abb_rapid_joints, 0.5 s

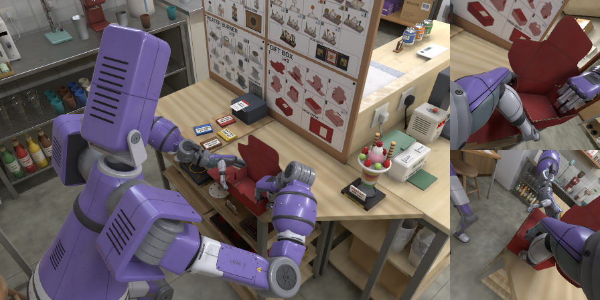R joints 72 34 -40 96 85 -90 -55, 473 -101 884, 0 0 -100, -15 99 0, 0, tips 17 40 122, 26 56 124, 8 54 123, -10 43 56. L joints 95 58 -105 115 145 13 0, 477 42 887, -2 -90 -44, -100 0 5, 96, tips 13 16 120, 20 -115 118, 4 -110 124, -13 -113 118. Torso joints 413. Base. Camera -54 -660 1800, 42 62 -66, 80 -60 -6
T_ROB_R: MoveAbsJ [71.6,34.5,-39.5,96.2,84.8,-89.6,-55.0], vmax, fine, tool0;
T_ROB_R: g_MoveTo 0.0;
T_ROB_R: Set_thumb [17.2,40.3,122.5];
T_ROB_R: Set_index [25.8,55.9,124.0];
T_ROB_R: Set_middle [7.5,54.5,123.2];
T_ROB_R: Set_ring [-9.9,43.0,55.9];
T_ROB_L: MoveAbsJ [94.8,58.0,-104.6,114.5,144.7,12.5,-0.4], vmax, fine, tool0;
T_ROB_L: g_MoveTo 96.0;
T_ROB_L: Set_thumb [13.0,15.8,119.8];
T_ROB_L: Set_index [20.0,-115.1,118.1];
T_ROB_L: Set_middle [4.0,-109.6,123.5];
T_ROB_L: Set_ring [-12.9,-113.0,117.6];
Set_torso [413.0];
Set_base [0.0,0.0,0.0];

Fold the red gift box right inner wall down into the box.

T_ROB_R: MoveAbsJ [70.0,34.0,-39.3,93.4,85.6,-88.2,-58.6], vmax, fine, tool0;
T_ROB_R: Set_thumb [17.6,56.2,116.4];
T_ROB_R: Set_index [21.3,45.2,120.1];
T_ROB_R: Set_middle [5.6,47.7,120.1];
T_ROB_R: Set_ring [-9.9,43.1,55.8];
T_ROB_L: MoveAbsJ [94.6,57.9,-104.3,114.1,144.6,12.2,-0.3], vmax, fine, tool0;
T_ROB_L: Set_thumb [12.6,15.6,119.9];
T_ROB_L: Set_index [21.0,-115.1,118.1];
T_ROB_L: Set_middle [4.0,-108.6,124.1];
T_ROB_L: Set_ring [-12.9,-113.5,117.4];
